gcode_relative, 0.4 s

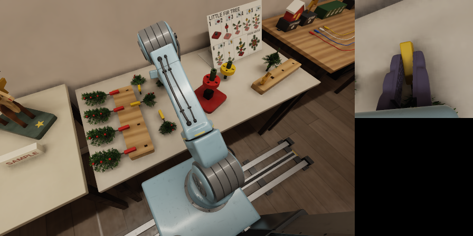R 734 -115 41, 82 -14 -56, -16 -99 1, 13. Base. Camera 3 152 697, 49 -25 -83, -46 -89 0

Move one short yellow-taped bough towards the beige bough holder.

G91 G1 X-0.1 Y-0.3 Z-5.3 A0.0 B0.0 C0.0 S1.2
